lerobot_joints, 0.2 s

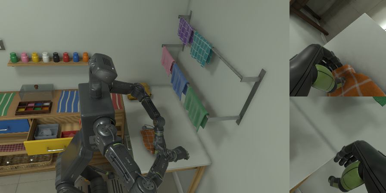R joints 85 75 -108 124 21 -32 67, 473 -244 332, 30 11 -95, 88 35 32, 35, tips 15 22 124, 21 71 125, 4 71 125, -13 73 122, -28 75 109. L joints 69 13 -98 85 81 -51 -24, 400 -72 198, 2 17 -99, 9 98 17, 21, tips 15 -29 124, 21 -64 126, 4 -65 125, -13 -65 122, -27 -68 109. Torso joints 473. Base. Camera -48 -923 1383, 28 75 -60, 95 -28 10
{"right_j1.pos": 84.6, "right_j2.pos": 74.6, "right_j3.pos": -108.3, "right_j4.pos": 124.1, "right_j5.pos": 21.4, "right_j6.pos": -32.0, "right_j7.pos": 67.4, "right_grip.pos": 36, "right_thumb_x.pos": 15.0, "right_thumb_y.pos": 21.5, "right_thumb_z.pos": 124.3, "right_index_x.pos": 21.4, "right_index_y.pos": 71.4, "right_index_z.pos": 125.4, "right_middle_x.pos": 3.5, "right_middle_y.pos": 71.4, "right_middle_z.pos": 125.1, "right_ring_x.pos": -12.7, "right_ring_y.pos": 72.6, "right_ring_z.pos": 122.0, "right_little_x.pos": -27.6, "right_little_y.pos": 74.5, "right_little_z.pos": 109.5, "left_j1.pos": 69.3, "left_j2.pos": 12.6, "left_j3.pos": -98.0, "left_j4.pos": 85.0, "left_j5.pos": 81.2, "left_j6.pos": -50.6, "left_j7.pos": -23.9, "left_grip.pos": 22, "left_thumb_x.pos": 15.1, "left_thumb_y.pos": -28.8, "left_thumb_z.pos": 124.4, "left_index_x.pos": 21.0, "left_index_y.pos": -64.4, "left_index_z.pos": 125.6, "left_middle_x.pos": 4.0, "left_middle_y.pos": -65.1, "left_middle_z.pos": 125.1, "left_ring_x.pos": -12.5, "left_ring_y.pos": -65.1, "left_ring_z.pos": 121.6, "left_little_x.pos": -27.1, "left_little_y.pos": -67.6, "left_little_z.pos": 109.2, "t1.pos": 472.9, "forward.pos": 0.0, "left.pos": 0.0, "turn_left.pos": 0.0}

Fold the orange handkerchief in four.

{"right_j1.pos": 84.6, "right_j2.pos": 74.6, "right_j3.pos": -108.3, "right_j4.pos": 124.1, "right_j5.pos": 21.4, "right_j6.pos": -32.0, "right_j7.pos": 67.4, "right_grip.pos": 37, "right_thumb_x.pos": 15.1, "right_thumb_y.pos": 21.3, "right_thumb_z.pos": 124.3, "right_index_x.pos": 21.4, "right_index_y.pos": 71.2, "right_index_z.pos": 125.4, "right_middle_x.pos": 3.6, "right_middle_y.pos": 70.7, "right_middle_z.pos": 125.0, "right_ring_x.pos": -12.6, "right_ring_y.pos": 72.2, "right_ring_z.pos": 122.0, "right_little_x.pos": -27.5, "right_little_y.pos": 74.7, "right_little_z.pos": 109.5, "left_j1.pos": 69.3, "left_j2.pos": 12.3, "left_j3.pos": -98.0, "left_j4.pos": 84.7, "left_j5.pos": 81.2, "left_j6.pos": -50.6, "left_j7.pos": -23.8, "left_grip.pos": 29, "left_thumb_x.pos": 15.1, "left_thumb_y.pos": -24.8, "left_thumb_z.pos": 124.4, "left_index_x.pos": 21.0, "left_index_y.pos": -69.4, "left_index_z.pos": 125.6, "left_middle_x.pos": 4.0, "left_middle_y.pos": -69.0, "left_middle_z.pos": 125.1, "left_ring_x.pos": -12.5, "left_ring_y.pos": -69.1, "left_ring_z.pos": 121.6, "left_little_x.pos": -27.1, "left_little_y.pos": -71.6, "left_little_z.pos": 109.2, "t1.pos": 472.9, "forward.pos": 0.0, "left.pos": 0.0, "turn_left.pos": 0.0}
